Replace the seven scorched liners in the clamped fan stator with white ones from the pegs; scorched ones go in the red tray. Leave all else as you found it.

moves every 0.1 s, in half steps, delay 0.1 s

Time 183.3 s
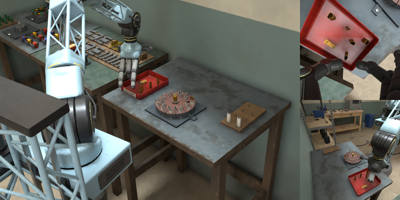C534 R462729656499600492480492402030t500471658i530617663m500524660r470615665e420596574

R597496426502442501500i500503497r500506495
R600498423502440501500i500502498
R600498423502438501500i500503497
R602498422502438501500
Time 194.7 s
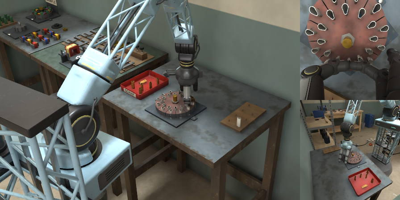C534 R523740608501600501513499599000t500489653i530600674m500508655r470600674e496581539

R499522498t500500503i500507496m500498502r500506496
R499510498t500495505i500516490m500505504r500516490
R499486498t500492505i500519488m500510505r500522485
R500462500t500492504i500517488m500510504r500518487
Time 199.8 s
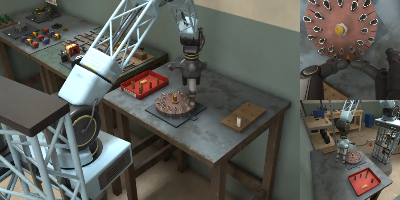C534 R528734614500600500505500600003t500484659i530599675m500510662r470600675e498582537

R500488500
R500488500
R500488500
R500488500
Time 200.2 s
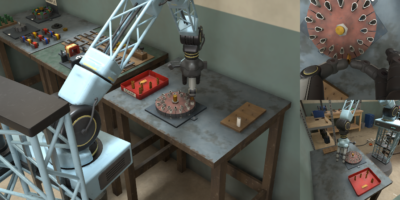C534 R528733614500600500505500600003t500484660i530599675m500510662r470600675e498581537

R500490500
R500492500
R499492498
R499488498
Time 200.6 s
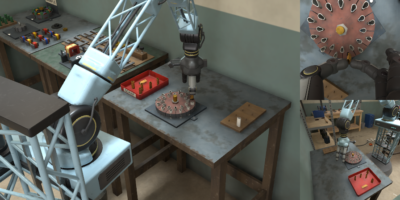C534 R528730614500600500505500600003t500484660i530599675m500510662r470600675e498580536

R501478498
R497470503500504500500
R489474517500516500500
R475488534500534500500
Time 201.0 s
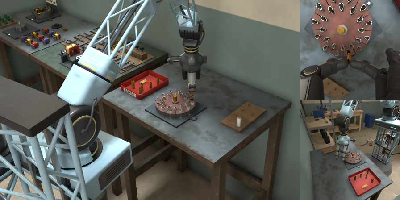C534 R527725614500600500508500600003t500484660i530599675m500510662r470600675e496578535

R460498559500556500500
R446500578500574500500e448520562
R441500587500580500500
R441500587500582500500
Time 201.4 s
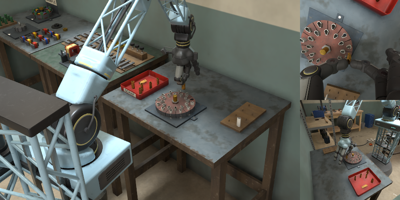C534 R518725628500600500551500586003t500484660i530599675m500510662r470600675e488579544

R441500585500582500500
R441500587500582500500
R441502585501582498500
R443500585501582498500
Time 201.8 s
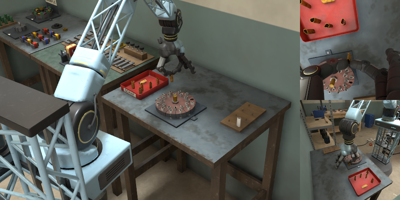C534 R506725647500600499591501541003t500484660i530599675m500510662r470600675e474586558

R441498585502582499500
R445502582502578501500
R451508573502570501500
R462522558501556498500
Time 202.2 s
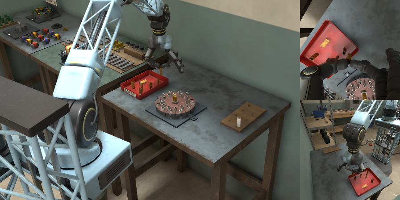C534 R494725665500600499598500482003t500484660i530599675m500510662r470600675e460596570

R478542533501534498500
R492556514502514501500
R499556504502504501500
R500544500
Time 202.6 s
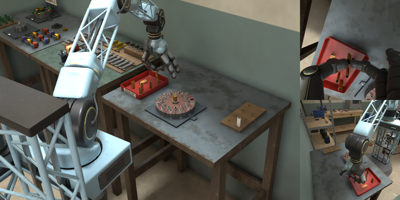C534 R490734671500600499592500461003t500484660i530599675m500510662r470600675e455607577

R498528499
R502514499
R502506499
hold
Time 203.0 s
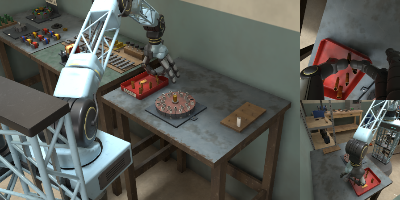C534 R490740671500600500592500461003t500484660i530599675m500510662r470600675e455611578

hold
R500502500t500521485m500469474
R500504500t500509494m500485491
Rt500499500m500499500
R500502500m500501500
R500494500t500499500
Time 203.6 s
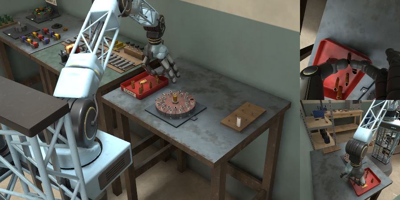C534 R490740671500600500592500461003t500483660i530599675m500509661r470600675e455611578

R501480498t500498500m500502500
R504456495i500506497m500504500r500506497
R510442486500498500500t500496499i500514491m500506499r500514491
R529448465500492500500t500494499i500514491m500508499r500514491
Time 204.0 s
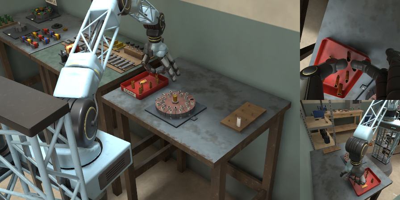C534 R490736671500600500592500461007t500482659i530600674m500512662r470601674e455608577

R549466441500486500500t500492499i500513491m500510499r500512491
R568484418500482500500t500493499i500513490m500508499r500512490
R579494402499480502500t500497500i500510492r500510492e558444451
R585498396499478502500t500499500i500507494e563450448
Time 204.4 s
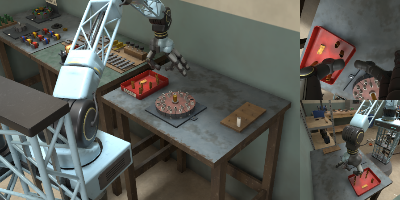C534 R499728659501600500595499470024t500475658i530617663m500522660r470617663e460596570

R587498396498478499500m500501500r500504497e560456447
R583500397498478499500e557460448
R585500396498478499500i500501499
R588500395500478500500
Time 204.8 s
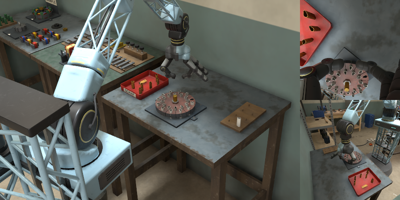C534 R517728637501600500599499486027t500474658i530624658m500524660r470625657e473585558

R585498396500476500500
R585498396498478501500
R585498398498478501500
R585500396498478499500
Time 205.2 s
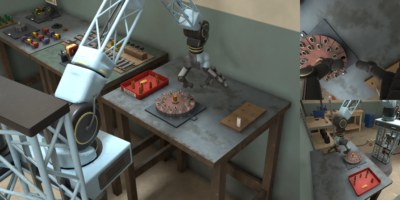C534 R536727614500600500600500503027t500474658i530625657m500524660r470625657e485579546

R588500395500478500500
R587500396500478500500
R585500396500478500500
R582498399500478500500
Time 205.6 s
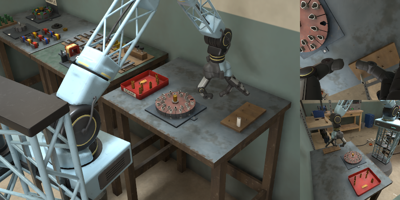C534 R554728591500600500598500521027t500474658i530625657m500524660r470625657e497576532

R576500406498480499500e552502436
R562512425498484499500e543510452
R543522448500490500500
R520522475500494500500
